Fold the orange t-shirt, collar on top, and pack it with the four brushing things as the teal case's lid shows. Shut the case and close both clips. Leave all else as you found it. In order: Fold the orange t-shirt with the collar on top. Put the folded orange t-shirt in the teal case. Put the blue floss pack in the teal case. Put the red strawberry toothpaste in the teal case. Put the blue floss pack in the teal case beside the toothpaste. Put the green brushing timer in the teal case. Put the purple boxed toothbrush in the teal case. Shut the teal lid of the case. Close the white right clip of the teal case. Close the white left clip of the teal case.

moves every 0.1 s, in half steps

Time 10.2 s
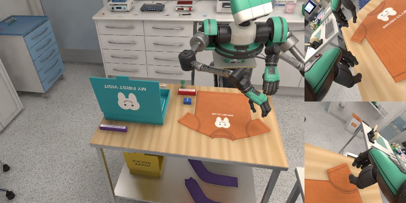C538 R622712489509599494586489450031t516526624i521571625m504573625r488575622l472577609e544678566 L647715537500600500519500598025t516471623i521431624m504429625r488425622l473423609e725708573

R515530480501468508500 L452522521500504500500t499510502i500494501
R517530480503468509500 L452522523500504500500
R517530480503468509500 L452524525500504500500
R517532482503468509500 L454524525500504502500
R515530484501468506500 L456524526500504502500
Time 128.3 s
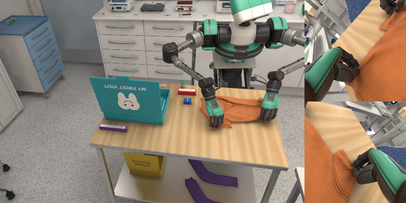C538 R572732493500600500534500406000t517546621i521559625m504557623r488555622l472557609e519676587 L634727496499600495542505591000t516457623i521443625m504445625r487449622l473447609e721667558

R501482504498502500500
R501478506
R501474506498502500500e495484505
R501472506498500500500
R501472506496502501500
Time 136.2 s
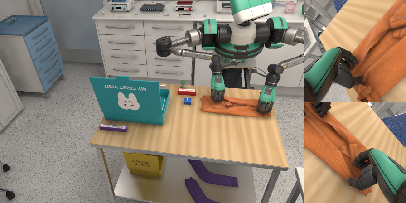C538 R587727545503598517498517402038t515521624i521573625m504574625r488574622l472576610e510672602 L638729518503599513546487588037t515479624i521427625m504427625r487427622l472425609e728665562

R499480492498490498500 L500484498498508502500
R498474490496486497500i500499500m500499500 L500476498496512501500i500501500m500501500
R498470488496482497500l500499500 L500468498496516501500e509484507
R496466485496480497500t500501500 L502466498495516503500
R498466486496480497500 L503468496495516503500
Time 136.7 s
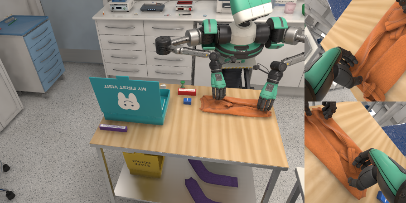C538 R586722542503599515509515402037t515520624i521572625m504573625r488573622l472575610e509671605 L639724518503599511554490583037t515479624i521427625m504427625r487427622l473425609e730663564

R498468488496482497500 L503470496495514503500r500501500l500501500
R498472490498484498500 L500474498498512502500
R497478493498488498500 L500480500498510502500
R499486496 L500488498
R500494498498498500500
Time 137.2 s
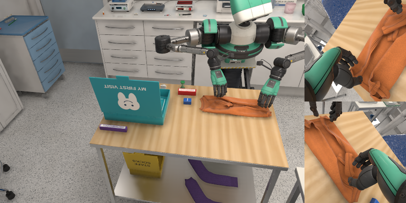C538 R585715539503599514523513403036t515521624i521572625m504573625r488573622l472575610e509670606 L639718517502600507563494577037t515479624i521427625m504427625r487427622l472425609e732662565

R502500500500498500500 L500498500
hold
R500500500
R500498498500498500500 L502498502500502500500
R504496488498492500500 L503496505498506502500
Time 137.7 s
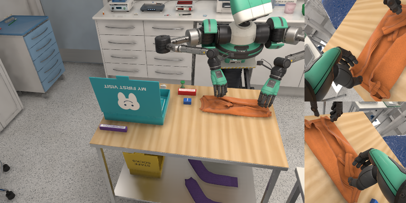C538 R585715539503599514524513404036t515521624i521572625m504573625r488573622l472575610e509670606 L639718517502600507564494577037t515479624i521427625m504427625r487427622l472425609e732662565

R508494477496486499500 L507494509498512502500r500499500l500499500
R513494466494476499500 L510492514498520502500
R519492456492470499500 L512488516498524502500
R526492451490464498500e515496466 L513488518498528502500
R530492452490464498500t500499500i500501500l500501500 L513488520498528502500
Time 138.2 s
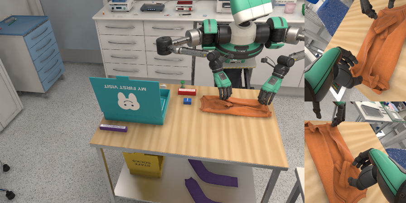C538 R589714530501600509544508411036t515521624i521572625m504573625r488573622l472575610e511670600 L641715520501600504576496565037t515479624i521427625m504427625r487427622l472425609e736663569

R533492454490462500500 L513492522498530502500
R537494459490462498500 L511494522495530503500
R540496464490462498500 L509496522495530503500e518502517
R543498468490462498500m500501500r500501500 L507496521498530502500i500499500m500499500
R551498473492464499500 L505496521498532502500
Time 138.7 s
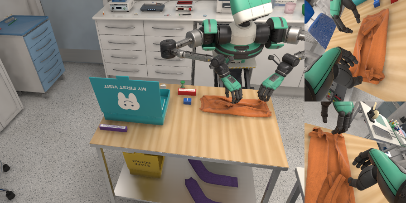C538 R597713520500600503569502427038t515520624i521573625m504573625r488573622l472576610e517671590 L644714525500600501589500546037t515479624i521427625m504427625r487427622l472425609e741664573

R556500476496466499500 L505500521500532502500
R564502477498468500500 L505504523500532500500
R570504476500468500500e551502445 L505504523502534500500
R574506477500470498500e557502446 L502506525502534500500
R576508479498470498500e560504449 L503508523502534500500
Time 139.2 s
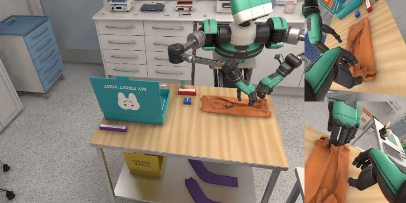C538 R615713513500600501588501453038t515520624i521573625m504573625r488574622l472576610e529672576 L645715531500600500599500517038t515479624i521426625m504426625r487427622l472425609e742666573

R578510482498470500500 L501510520500534500500
R573512483498470500500 L502512516500534500500
R569514484500472500500 L500514510500532500500
R561520487500478500500 L499518506502528500500
R554532494500484500500 L498524502502520500500
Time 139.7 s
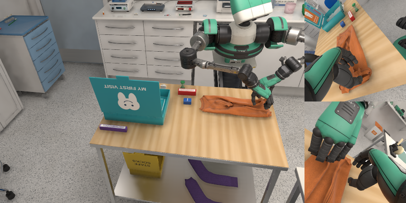C538 R632717509500600501597501475038t515520624i521573625m504573625r488574622l472576610e545675566 L645718534500600500599500489038t515479624i521426625m504426625r487427622l472425609e740669571

R543540496498492498500 L498528502500514500500
R532540501498496498500 L498526502500510500500
R520530501498498500500 L498520502500508500500
R512514502 L498510502
R504504501 L500504502
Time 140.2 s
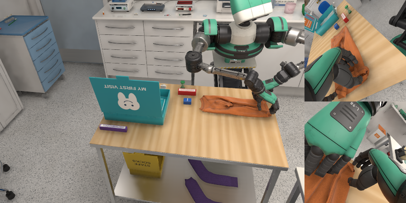C538 R640725509500600500598500480038t515520624i521573625m504574625r488574622l472576610e551679563 L644724534500600500598500480038t515479624i521426625m504426625r487427622l472425609e738672570

hold
hold
R500504502 L500504500
R500510502 L498510500
R500516502e498500500 L498516500e498498498
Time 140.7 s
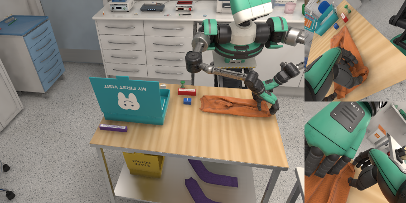C538 R640726509500600500598500480038t515520624i521573625m504574625r488574622l472576610e551680563 L644725534500600500598500480038t515479624i521426625m504426625r487427622l472425609e738673570

R500518502 L498518502
R500520502 L498520502
R502522502 L498520502
R500518500 L498518502
R500512500 L498514500
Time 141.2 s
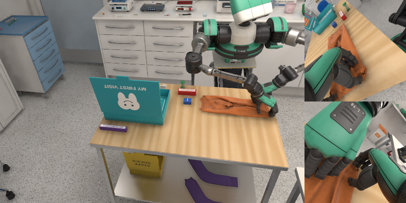C538 R640731509500600500598500480038t515520624i521573625m504573625r488574622l472576610e551681563 L644730534500600500598500480038t515479624i521426625m504426625r487427622l472425609e737673569

R500506502
L500504500
R500502500
hold
Lt501500500
Rr500499500l500501500 Lm500499501r500501500
R498500500t501504500i500498500m500499500r500495500l500495500 L500504502t501495499i500502500m500500501r500504500l500504500
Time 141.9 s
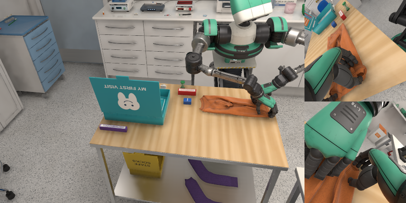C538 R640732509500600500598500480038t515520624i521573625m504573625r488574622l472576610e551682564 L644730534500600500598500480037t515480624i521427625m504427625r487427622l472425609e737674569

R496500501t501512498i500493499m500497499r500494500l500494500 L496504501t501486497i500506499m500502499r500505500l500505500
R494500501t502521496i500489498m500494499 L494504501t502478495i500510498m500505499
R492500501t502521494i500488497m500493498r500496500l500496500 L494504501t502479495i500511498m500505499r500503500l500503500
R492500501t501515495i500491498m500494499r500496500l500496500 L494502501t501486496i500509498m500505499r500503500l500503500
R494498501t501509497i500493499m500494499r500495500l500495500 L495502503t500492498i500508499m500505500r500504500l500504500
